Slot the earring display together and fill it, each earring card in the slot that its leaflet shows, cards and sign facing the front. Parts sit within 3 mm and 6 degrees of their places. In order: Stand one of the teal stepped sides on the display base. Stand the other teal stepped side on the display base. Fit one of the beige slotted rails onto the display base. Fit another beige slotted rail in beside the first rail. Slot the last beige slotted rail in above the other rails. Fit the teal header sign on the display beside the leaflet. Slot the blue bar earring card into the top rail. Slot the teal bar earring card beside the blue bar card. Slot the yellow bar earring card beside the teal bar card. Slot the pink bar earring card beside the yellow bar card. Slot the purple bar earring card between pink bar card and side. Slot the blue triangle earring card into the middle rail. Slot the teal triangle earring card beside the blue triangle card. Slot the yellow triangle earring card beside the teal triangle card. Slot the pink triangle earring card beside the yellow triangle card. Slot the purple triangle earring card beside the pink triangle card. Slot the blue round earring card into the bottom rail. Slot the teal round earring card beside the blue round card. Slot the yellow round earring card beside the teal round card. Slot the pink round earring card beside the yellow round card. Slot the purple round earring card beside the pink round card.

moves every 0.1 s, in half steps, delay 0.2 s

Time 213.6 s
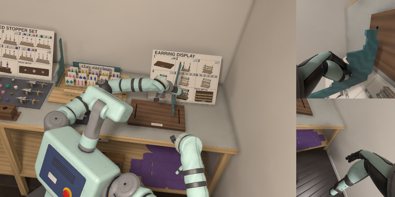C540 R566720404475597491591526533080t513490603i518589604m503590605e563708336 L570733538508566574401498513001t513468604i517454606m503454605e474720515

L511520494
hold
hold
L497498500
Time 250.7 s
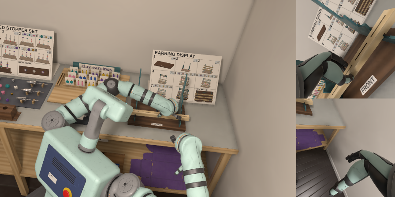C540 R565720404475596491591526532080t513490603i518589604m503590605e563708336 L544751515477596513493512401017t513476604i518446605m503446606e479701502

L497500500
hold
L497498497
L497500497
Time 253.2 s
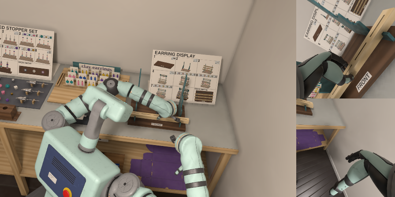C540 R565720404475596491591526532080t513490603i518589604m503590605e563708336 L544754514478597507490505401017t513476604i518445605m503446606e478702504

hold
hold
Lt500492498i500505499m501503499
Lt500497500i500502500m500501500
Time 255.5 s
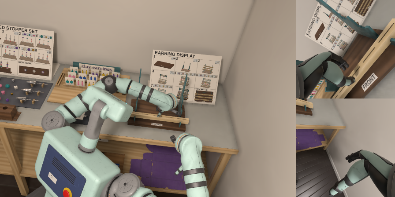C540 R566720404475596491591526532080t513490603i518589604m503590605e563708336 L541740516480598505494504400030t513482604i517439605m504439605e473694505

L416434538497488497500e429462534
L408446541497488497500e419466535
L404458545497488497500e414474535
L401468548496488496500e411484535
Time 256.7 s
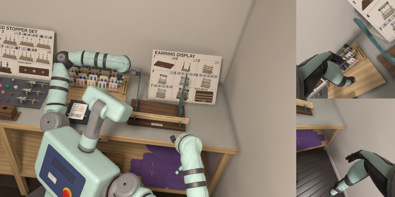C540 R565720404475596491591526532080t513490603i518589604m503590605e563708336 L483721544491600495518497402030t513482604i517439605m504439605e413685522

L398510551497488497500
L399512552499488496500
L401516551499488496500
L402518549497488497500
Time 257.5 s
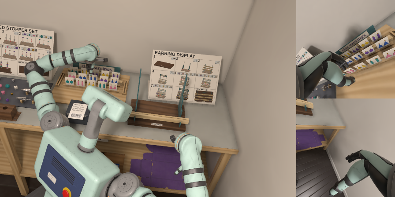C540 R565720404475596491591526532080t513490603i518589604m503590605e563708336 L439728566500600490534491406030t513482604i517439605m504439605e380704518

L409530554499488496500
L414532555499490496500
L416536558499492496500
L424540556500494497500
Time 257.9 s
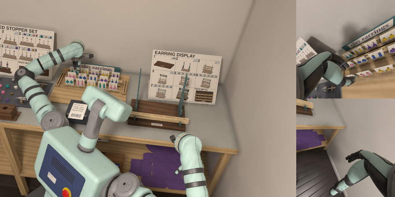C540 R565720404475596491591526532080t513490603i518589604m503590605e563708336 L417736580505599488542487410030t513482604i517439605m504439605e372708514

L442538549
L463530537
L483514520
hold
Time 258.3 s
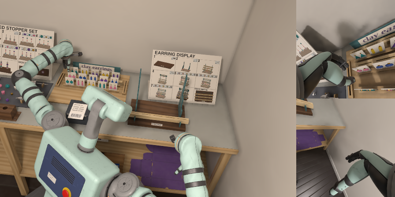C540 R565720405475597491591526532080t513490603i518589604m503590605e563708336 L403745591507599487545485412030t513482604i517439605m504439605e371710513

hold
hold
L501498499500498500500
hold
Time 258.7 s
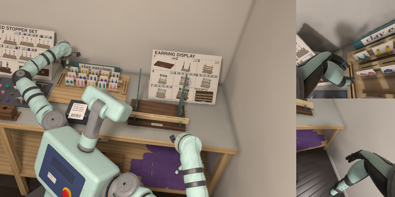C540 R565720404475597491591526532080t513490603i518589604m503590605e563708336 L403745592507599488544486412030t513482604i517439605m504439605e371710513

L501510496
L501530493
L500548494
L500556497
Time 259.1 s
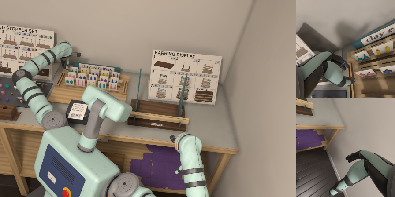C540 R565720405475596491591526532080t513490603i518589604m503590605e563708336 L403748592507599488545486412030t513482604i517439605m504439605e370710513

L503548497
L508528497
L514512497
L518502496
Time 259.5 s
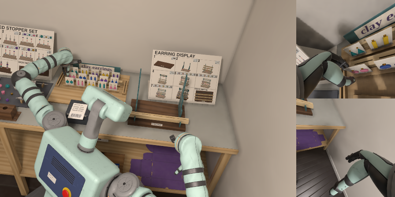C540 R565720405475597491591526532080t513490603i518589604m503590605e563708336 L404759591507599487545486412030t513482604i517439605m504439605e370710513

L516496496
L508496497
Li501501500
hold
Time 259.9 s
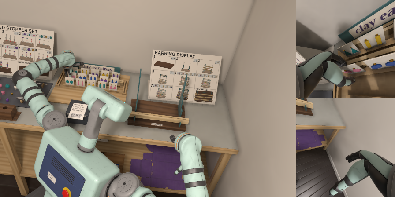C540 R565720405475597491591526532080t513490603i518589604m503590605e563708336 L407760591507599488545486412030t513482604i517439605m504439605e371710514

hold
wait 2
L501494496
hold
hold
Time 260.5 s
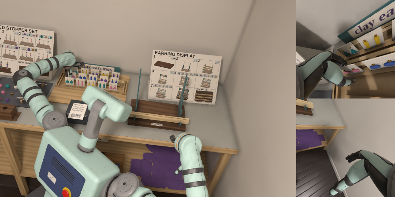C540 R565720405475597491591526532080t513490603i518589604m503590605e563708336 L408760591507599488545486412030t513482604i518439605m504439605e371710514

hold
L497476497
L496454499
L497444500
L500444503
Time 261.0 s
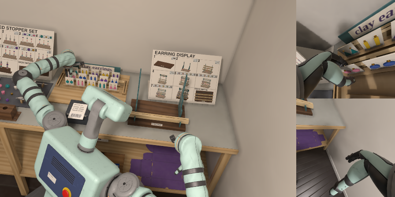C540 R565720405475597491591526532080t513490603i518589604m503590605e563708336 L407757591507599488545486412029t513482604i518440605m504439605e371710513

L516450516500502500500
L535454530500504500500
L562456528501510499500
L583458519506516497500
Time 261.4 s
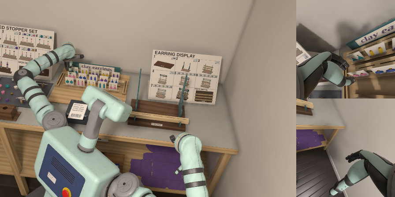C540 R565720404475597491591526532080t513490603i518589604m503590605e563708336 L410746594507599487544485411029t513482604i518440605m504439605e376708517

L596462506507518496500
L599470495504518496500e551480523
L602480486504518496500
L603486482506518497500
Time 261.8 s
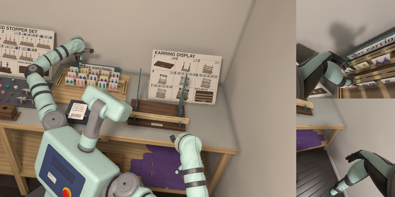C540 R565720405475597491591526532080t513490603i518589604m503590605e563708336 L429738598508599489533487407029t513482604i518440605m504439605e387704523

L602492480504520496500
L602496478504520493500
L600502476504518496500
L600506476504518496500
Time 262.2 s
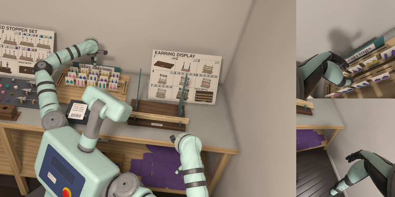C540 R565720404475597491591526532080t513490603i518589604m503590605e563708336 L452736594509599491519489402029t513482604i518440605m504439605e397702527

L602512480506518494500
L599520483504518496500e562502514
L595530490504518496500e566504513
L588538500504516496500
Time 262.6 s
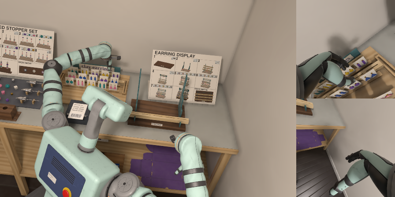C540 R565720404475596491591526532080t513490603i518589604m503590605e563708336 L477740590510599493503493400029t513482604i518440605m504439605e409702530

L564540510501510496500
L537534514
L514518511
L501504504
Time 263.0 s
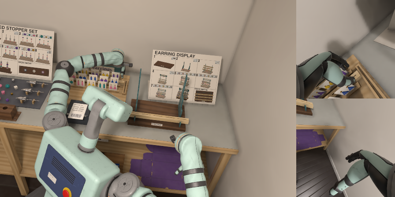C540 R565720404475596491591526532080t513490603i518589604m503590605e563708336 L492747591511599493495493400029t513482604i518440605m504439605e421705533

L496498499
hold
L497500500
L493510499
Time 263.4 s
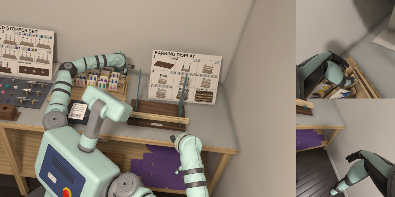C540 R565720404475597491591526532080t513490603i518589604m503590605e563708335 L493749592512599493495494400029t513482604i518440605m504439605e421705533

L487522499503500500500
L487532499
L489536497
L490532499
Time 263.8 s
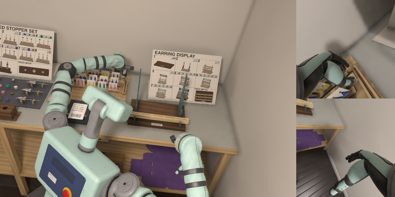C540 R565720404475596491591526532080t513490603i518589604m503590605e563708335 L492753592512599495495495400029t513482604i518440605m504439605e419707533

L493526499
L496514499
L499502499
hold
